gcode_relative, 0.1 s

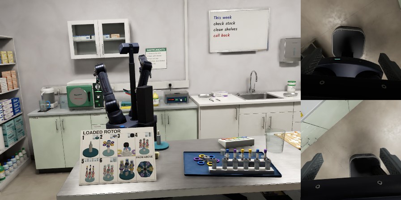R 169 -495 422, 1 -27 -96, -100 -4 0, 110. L 376 -7 349, 0 0 -100, 0 -100 0, 110. Base. Camera -1443 1755 690, 56 -81 -19, -82 -56 -4

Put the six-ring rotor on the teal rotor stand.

T1 G91 G1 X-0.9 Y-0.9 Z-0.2
T2 G91 G1 X-0.9 Y-0.9 Z0.3
M100 (base) -16.8 -22.0 0.8
